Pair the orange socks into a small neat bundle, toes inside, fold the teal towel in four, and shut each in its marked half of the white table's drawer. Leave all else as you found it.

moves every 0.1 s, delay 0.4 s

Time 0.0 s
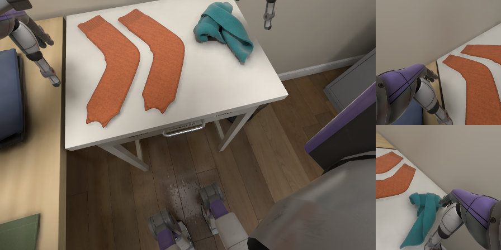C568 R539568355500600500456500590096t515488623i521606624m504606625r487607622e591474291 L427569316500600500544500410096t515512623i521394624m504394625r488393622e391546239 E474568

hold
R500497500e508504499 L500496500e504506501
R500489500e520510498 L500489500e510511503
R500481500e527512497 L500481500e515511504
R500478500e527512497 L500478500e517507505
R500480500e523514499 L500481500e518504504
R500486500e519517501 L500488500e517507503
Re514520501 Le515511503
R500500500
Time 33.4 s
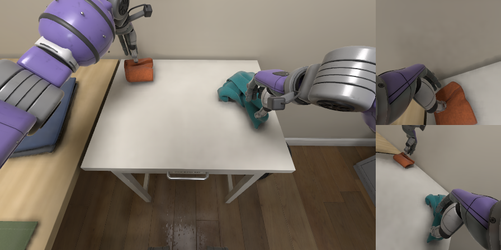C556 R544586324499600508486492599036t515522624i521572625m504574625r487574621e616541261 L452589387502600494528493404036t515479624i521427625m504428625r487427622e431551297 E500556

R507511499499514499500t500498500i500501500 L497496447503518499500
R507517499499510500500e497505502 L498498447502518499500
R508524500499506500500 L498498446502518499500
R508525500 L498497448503518499500
R506524499 L497497446503518499500e463485456
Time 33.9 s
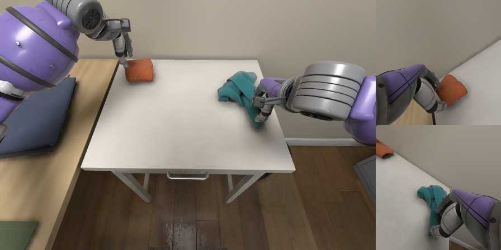C556 R547591324501600506513494599037t515521625i521573625m504573626r487574621e614545264 L451582366501600507499507400036t515479624i521427625m504428625r487427622e408558283 E500556

R503519499 L497497446503518499500e465477455
R501515500 L497497449502517499500
R500508500 L499498468501511499500
R500505499
hold
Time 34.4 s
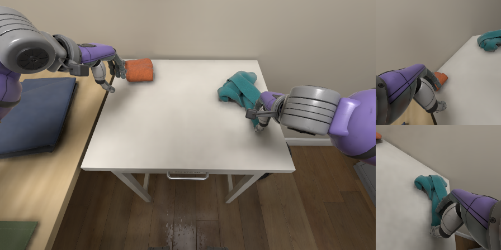C556 R551603323501600505521495598038t515520625i521574625m504573626r487574621e613549263 L450580338504599513466514407036t515479624i521427625m504428625r487427622e388556261 E500556

hold
Rm500501500
hold
Rt500506500i500496500m500496500r500495500
R500505500
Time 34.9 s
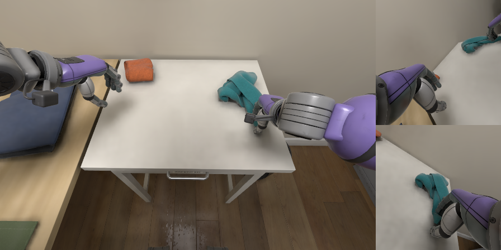C556 R551605324501600506521494598038t515520625i521573625m504573625r487574621e613550262 L449579327507599514455516412036t515479624i521427625m504428625r487427622e380549249 E500556

R500505501i500495500m500496500r500495500
Rt500505500i500495500m500495500r500495500 L500500500
R500505500t500505500i500495500r500495500
R500505500t500505500i500495500m500496500r500495500
Rt500505500i500495500m500496500r500495500
R500505499t500505500i500495500m500496500r500495500
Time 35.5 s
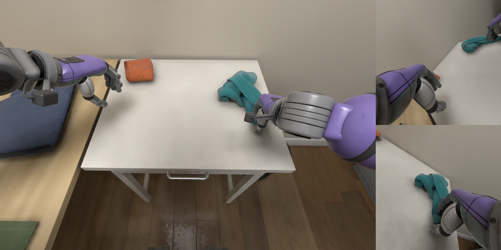C556 R551605324501600506521494598030t515525625i521570625m504569625r487568621e613550262 L449579327507599514455516412036t515479624i521427625m504428625r487427622e380549249 E500556

R500505499t500505500i500494500m500496501r500495500
R500505499t500505500i500494500m500495500r500495500
R500505499t500505500i500498500m500495500r500495500
R500506499t500505499m500494499r500495500
R500506499t499506499r500495500
